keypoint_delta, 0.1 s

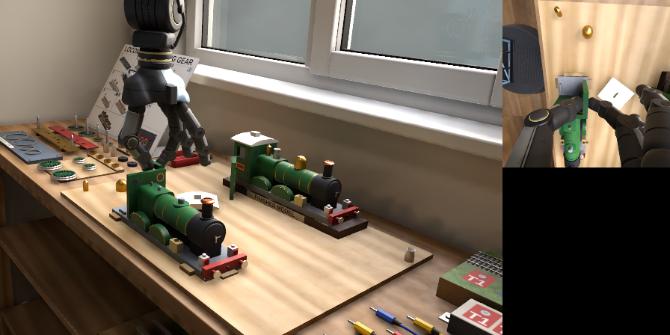R -165 281 890, 1 100 2, 76 -1 65, 3, tips 0 -16 175, 30 95 176, 0 11 177, -30 95 176. Camera 397, 2 30 95, 100 -7 0

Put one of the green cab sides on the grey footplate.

R499496500504501503497501497t500511496i500501500m500482492r500500500
